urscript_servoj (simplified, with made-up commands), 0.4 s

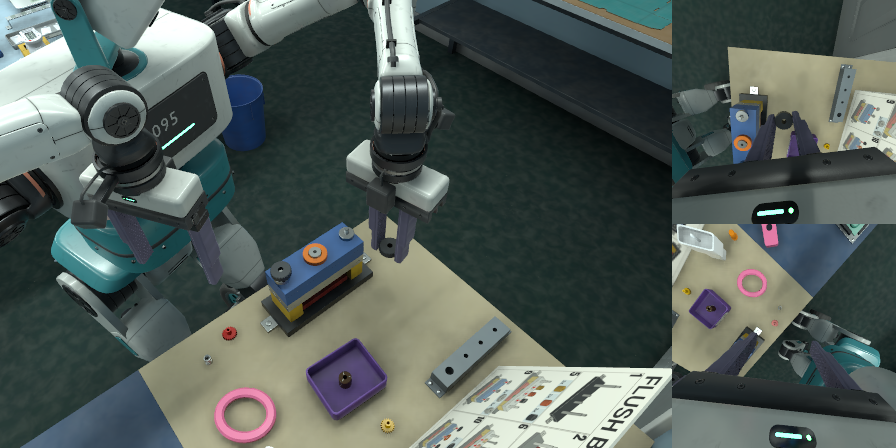R joints 144 40 -106 127 -45 84 154, 276 -134 207, 0 0 -100, -97 -25 0, 100. L joints 122 19 -112 84 121 -83 143, 489 81 153, 1 0 -100, 100 -8 1, 31. Torso joints 238. Base. Camera 677 -333 745, -37 53 -77, 84 55 -2
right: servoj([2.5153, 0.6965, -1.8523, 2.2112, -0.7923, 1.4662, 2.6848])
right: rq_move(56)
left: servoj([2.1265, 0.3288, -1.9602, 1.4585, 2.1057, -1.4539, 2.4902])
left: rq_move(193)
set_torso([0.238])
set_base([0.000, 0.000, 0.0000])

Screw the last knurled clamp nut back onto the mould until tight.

right: servoj([2.5155, 0.6959, -1.8527, 2.2122, -0.7936, 1.4658, 2.6858])
left: servoj([2.2220, 0.4708, -1.9343, 1.8101, 2.1239, -1.4140, 2.7127])
left: rq_move(211)
